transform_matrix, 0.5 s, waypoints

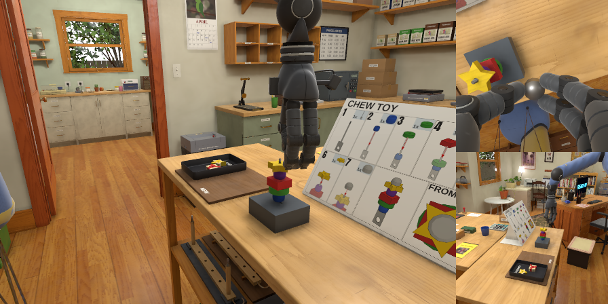R 481 -652 184, 0 -1 -100, -78 -62 0, 16, tips 0 -20 176, 15 19 178, -15 19 178. Base. Camera -42 -854 354, 79 54 -28, 56 -83 -2
matrix: 0.623 -0.782 0.003 0.481 -0.782 -0.623 -0.005 -0.652 0.006 0.001 -1.000 0.184; gripper: 0.016; thumb: 0.000 -0.020 0.176; index: 0.015 0.019 0.178; middle: -0.015 0.019 0.178
base: 0.000 0.000 0.000

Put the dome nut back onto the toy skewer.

matrix: 1.000 0.007 -0.002 0.511 0.007 -1.000 0.003 -0.617 -0.002 -0.003 -1.000 0.192; gripper: 0.001; thumb: 0.000 -0.007 0.171; index: 0.015 0.008 0.174; middle: -0.015 0.010 0.174
